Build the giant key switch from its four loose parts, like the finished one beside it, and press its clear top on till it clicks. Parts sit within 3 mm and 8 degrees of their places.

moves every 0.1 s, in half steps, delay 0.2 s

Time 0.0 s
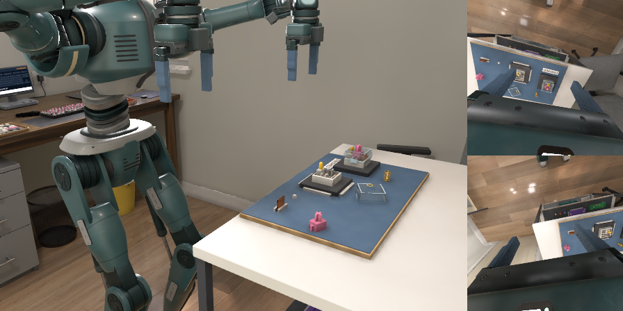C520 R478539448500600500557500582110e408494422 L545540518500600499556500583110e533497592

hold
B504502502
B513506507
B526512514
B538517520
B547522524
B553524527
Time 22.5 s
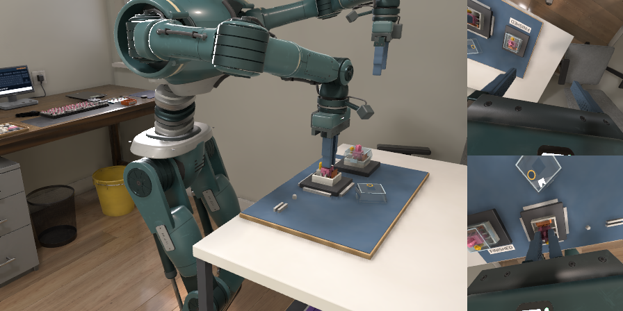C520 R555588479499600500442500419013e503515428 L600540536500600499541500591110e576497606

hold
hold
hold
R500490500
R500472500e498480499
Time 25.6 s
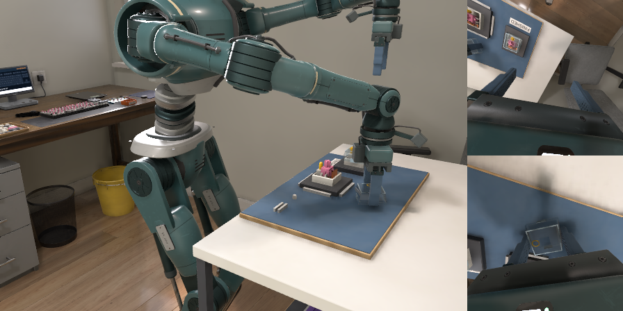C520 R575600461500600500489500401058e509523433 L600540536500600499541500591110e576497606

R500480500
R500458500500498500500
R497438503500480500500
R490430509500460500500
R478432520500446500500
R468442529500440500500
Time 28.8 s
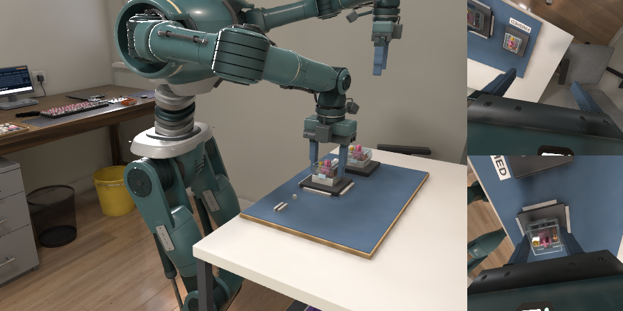C520 R555593480500600500581500442057e503518428 L600540536500600499541500591110e576497606

R500500500
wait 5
R498502501
R498506501
R498510501
R498516501
R498520501
R498524501
R498530501
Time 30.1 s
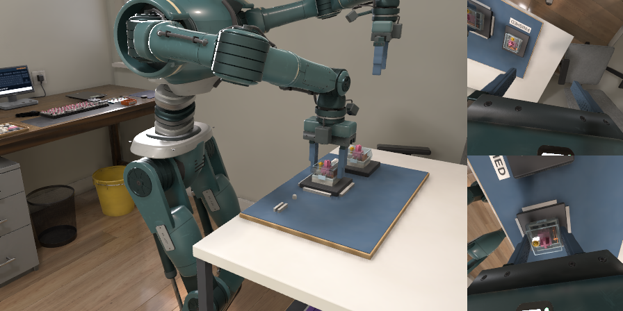C520 R554594480500600500581500442057e504518428 L599540536501600499541500591110e576497606

R498534501
R502502499
R500500500
hold
hold
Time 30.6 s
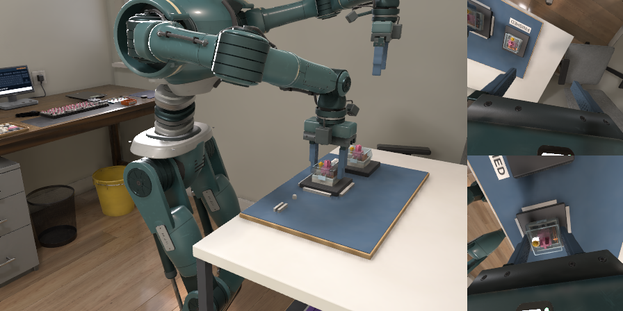C520 R555594480500600500581500442057e504518428 L600541536500600499541500591110e576497606

hold
hold
R500500500500500500513
R498500501
hold
R500500500
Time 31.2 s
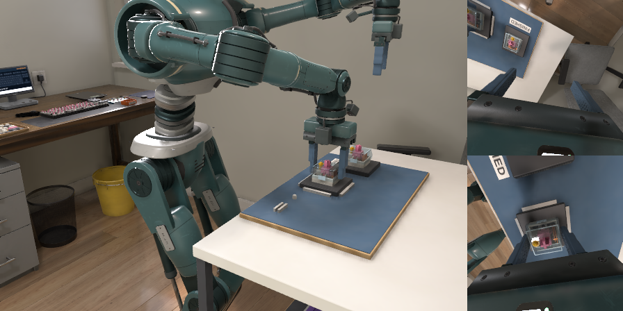C520 R554594480500600500581500442065e504518428 L600540536500600499541500591110e576497606

R500498500500500500530
R500488500
R500474500
R500454500
R498436501
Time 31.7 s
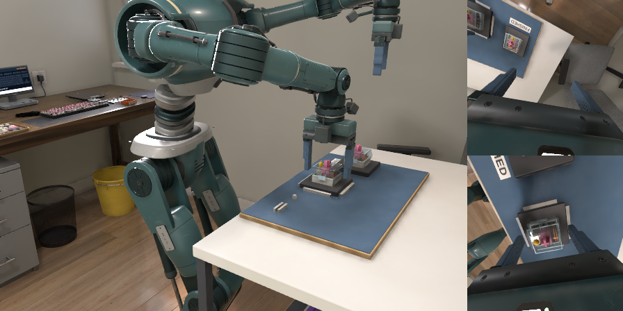C520 R554592480500600500581500442093e503518428 L600540536500600499541500591110e576497606

R488416501
R476404502
R464414503
R455434504
R461458502
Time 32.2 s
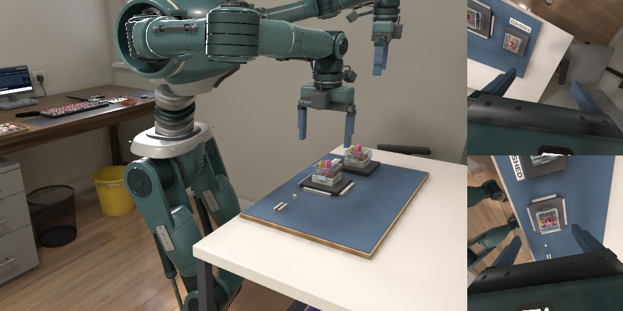C520 R551571480500600500581500442100e500509426 L600540536500600499541500591110e576497606

R471474501
R484486502
hold
hold
hold
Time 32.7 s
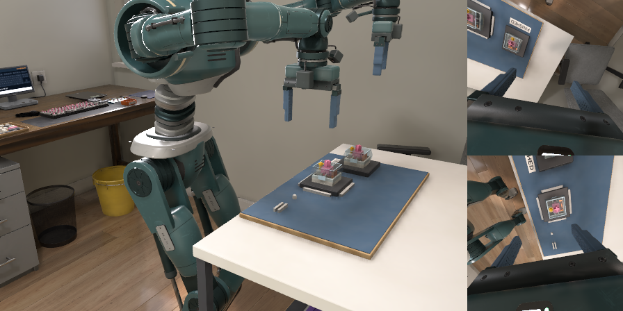C520 R543562481500600500581500442100e495504423 L600540536500600499541500591110e576497606

hold
hold
R502502499
hold
R499502498
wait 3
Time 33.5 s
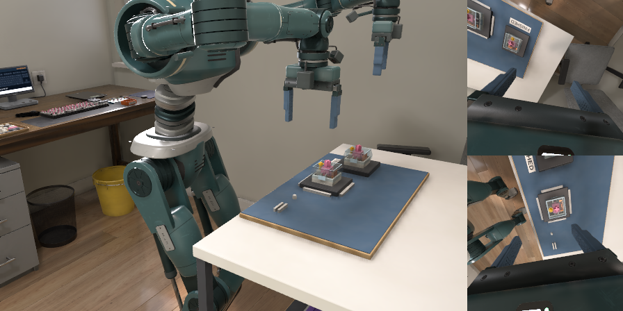C520 R543563481500600500581500442100e495504423 L600540536500600499541500591110e576497606

hold
hold
hold
hold
hold
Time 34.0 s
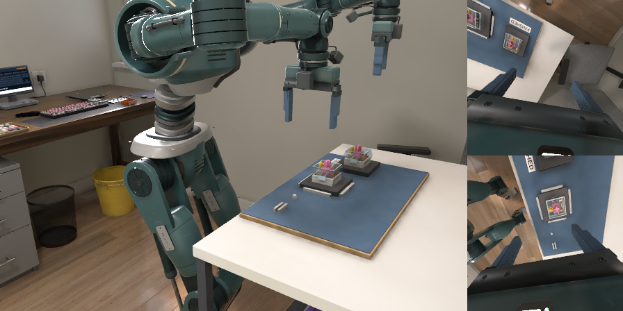C520 R543563481500600500581500442100e495504423 L600540536500600499541500591110e576497606

hold
hold
hold
hold
hold
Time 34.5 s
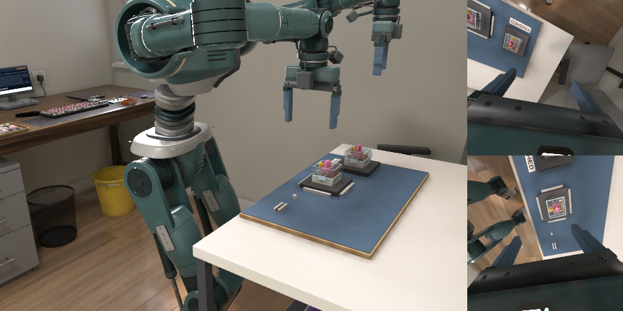C520 R543563481500600500581500442100e495504423 L600540536500600499541500591110e576497606

done
